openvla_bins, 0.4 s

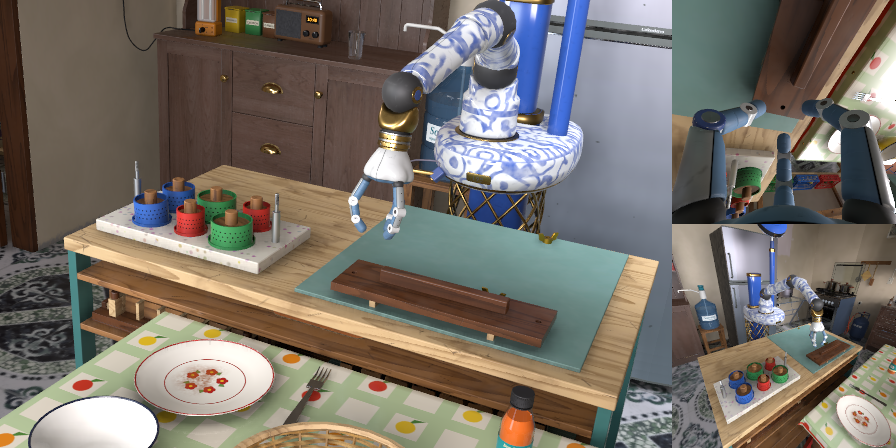R 82 7 1521, -15 97 19, -54 8 -84, 47, tips 0 -32 146, 27 16 146, -28 16 147. Base. Camera 698, 6 -92 -38

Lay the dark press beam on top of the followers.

187 165 88 122 109 128 85 128 128 128 128 128 128 128 128 128 128 128 128
